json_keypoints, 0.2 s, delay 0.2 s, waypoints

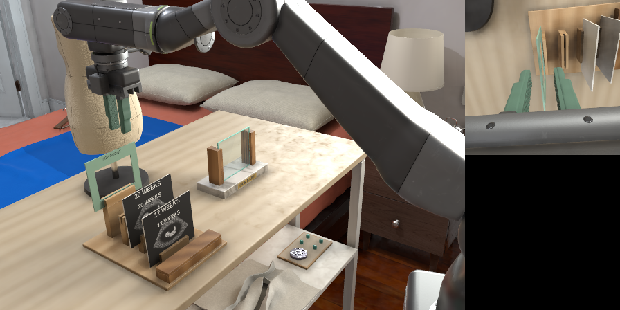R 754 -199 1023, 0 1 -100, -95 30 0, 26. Camera 202 594 1374, 33 -85 -42, -94 -34 -4
{"arm": {"points": [754.0, -199.5, 1143.3, 775.7, -205.6, 1023.2, 731.6, -191.8, 1023.4]}}

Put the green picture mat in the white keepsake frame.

{"arm": {"points": [754.5, -199.6, 1099.2, 776.5, -205.6, 979.1, 732.5, -191.4, 979.2]}}
